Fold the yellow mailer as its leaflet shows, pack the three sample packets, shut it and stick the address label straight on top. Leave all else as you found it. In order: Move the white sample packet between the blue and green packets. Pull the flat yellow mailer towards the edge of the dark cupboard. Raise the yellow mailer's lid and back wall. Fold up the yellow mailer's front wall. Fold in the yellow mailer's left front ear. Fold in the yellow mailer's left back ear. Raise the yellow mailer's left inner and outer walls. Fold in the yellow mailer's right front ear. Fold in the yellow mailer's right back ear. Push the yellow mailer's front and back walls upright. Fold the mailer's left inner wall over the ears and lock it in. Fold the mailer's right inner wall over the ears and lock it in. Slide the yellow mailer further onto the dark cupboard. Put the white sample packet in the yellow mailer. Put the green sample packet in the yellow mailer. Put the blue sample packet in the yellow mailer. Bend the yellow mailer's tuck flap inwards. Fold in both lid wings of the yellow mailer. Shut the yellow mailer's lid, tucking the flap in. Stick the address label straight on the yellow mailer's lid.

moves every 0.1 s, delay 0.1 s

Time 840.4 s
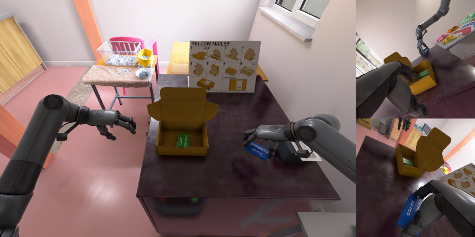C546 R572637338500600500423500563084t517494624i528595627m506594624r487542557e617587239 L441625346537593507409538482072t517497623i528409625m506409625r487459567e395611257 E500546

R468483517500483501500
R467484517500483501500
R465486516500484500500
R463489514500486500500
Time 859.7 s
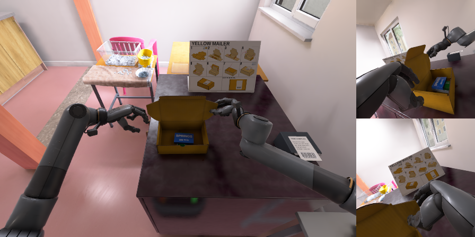C546 R536618376429550550558499582033t516522623i526571624m506571624r487540566e609593260 L457624357558581504438547437032t517477623i526429625m506429625r487460566e404618257 E500546

L494497503496490495500
L496497503496490495500
L497497504495489494500
L496498504495489494500
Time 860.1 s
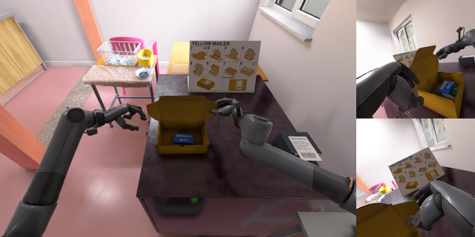C546 R536618376429550550558499582033t516522623i526571624m506571624r487540566e609593260 L455623359564577508452547426032t517477623i526429625m506429625r487460566e405619253 E500546

L496497505495488494500
L497498505495488493500
L499498505495487493500e512508491
L499498505494486493500e514508491
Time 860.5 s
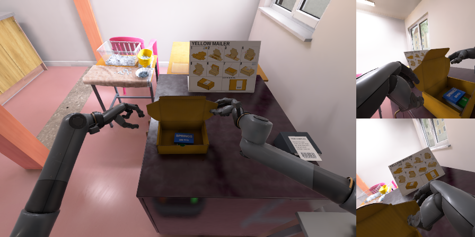C546 R536618376429550550558499582033t516522623i526571624m506571624r487540566e609593260 L453622362569571514472544415032t517477623i526429625m506429625r487460566e408622250 E500546

L499498505494486493500
L500498506494486493500
L500498506494486492500
L501497506495486492500
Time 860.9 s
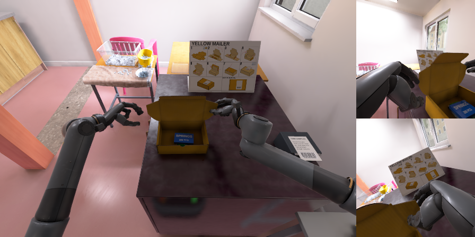C546 R536618376429550550558499582033t516522623i526571624m506571624r487540566e609593260 L453621364573565523496537407032t517477623i526429625m506429625r487460566e414625246 E500546

L501498506495487494500
L501499505495488494500
L501499504495488494500e516504497
L501499504495489494500e509502497
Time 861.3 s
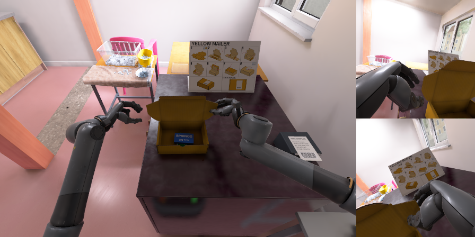C546 R536618376429550550558499582033t516522623i526571624m506571624r487540566e609593260 L453620367574559533518529406032t517477623i526429625m506429625r487460566e423628244 E500546

L501499505495489494500e507502498
L501499505495488494500e509502499
L501499505495487494500e512502499
L502498506494487493500e515502501
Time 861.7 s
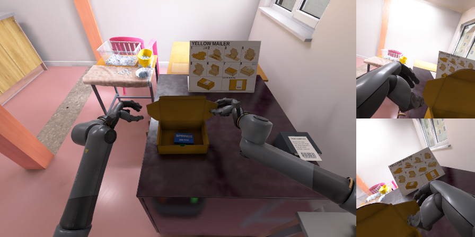C546 R536618376429550550558499582033t516522623i526571624m506571624r487540566e609593260 L453619370573555541537519409032t517477623i526429625m506429625r487460566e427629243 E500546

L503498506494487493500e517502503
L504498506495487493500e517501503
L505499505495489494500e513501503
L506499504496491496500e508500504
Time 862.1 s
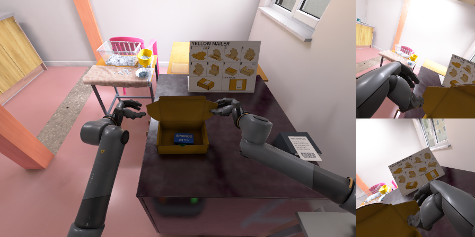C546 R536618376429550550558499582033t516522623i526571624m506571624r487540566e609593260 L454618372569551551556506417032t517477623i526429625m506429625r487460566e434630244 E500546

L506499504498493497500e505500503
L508499503499496498500e504500503
L512499502499498499500e499499504
L517500502e495499504
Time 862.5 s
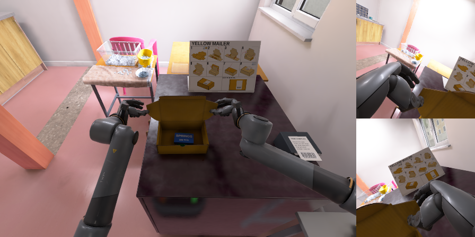C546 R536618376429550550558499582033t516522623i526571624m506571624r487540566e609593260 L458618374567550555563501422032t517477623i526429625m506429625r487460566e436630245 E500546

L518500503e494499505
L518500502e494499506
L512500501e496499503
hold
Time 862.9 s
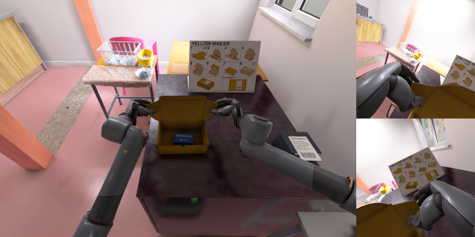C546 R536618376429550550558499582033t516522623i526571624m506571624r487540566e609593260 L465618375567550555563501423032t517477623i526429625m506429625r487460566e434629247 E500546

hold
hold
Rt500504500i500496500m500495500 Lt500495500i499505500m500506500
hold
Rt500504500i500496500m500495500 Li499506500m500506500
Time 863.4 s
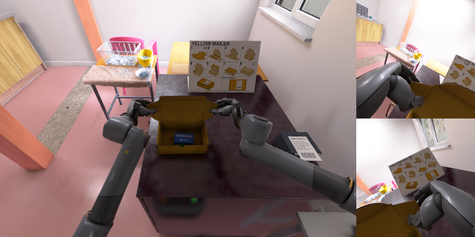C546 R536618376429550550558499582028t516524623i526569624m506569625r487540566e609593260 L466618375567550555563501423027t517475623i525431625m506433625r487460566e434629248 E500546

Rt500504500i500496500m500495500 Lt500497501i499506500m500506500
Ri500496500m500499500 Lt500497501i499506500m500506500
Rt500503500i500496500m500501500 Lt500496500i499506500m500506500
Rt500503500i500496500m500502500 Lt500493500i499506500m500506500
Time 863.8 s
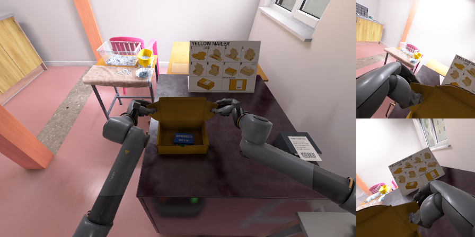C546 R536618376429550550558499582020t517528623i525564624m506565625r487540566e609593260 L466618375567550555563501423015t517471624i525439625m506440625r487460566e434629248 E500546

Rt500504500i500496500 Lt500493500i499506500m500506500
Rt500504500i500496500 Lt500494499i499507499m500507499
Rt500504500i500496500 Li500503499m500503498
Rt500504500i500496500 Lt501489496i500504498m500506496r500500498
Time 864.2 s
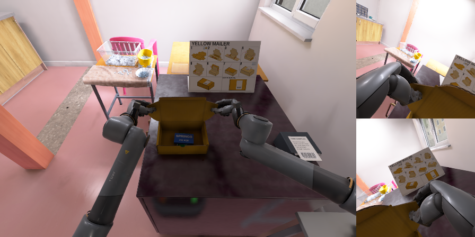C546 R536618376429550550558499582014t517533623i525559624m506567625r487540566e609593260 L466618375567550555563501423004t517466624i524447625m506445626r487460566e434629248 E500546

Rt500504500i500495500 Lt502483494i500505497m500508495r500500497
Rt500504500i500495500 Lt502482493i500506497m500510495r500500497
Rt500504500i500501500 Lm500510495r500500497
Rt500504500 Lt503484494r500500497
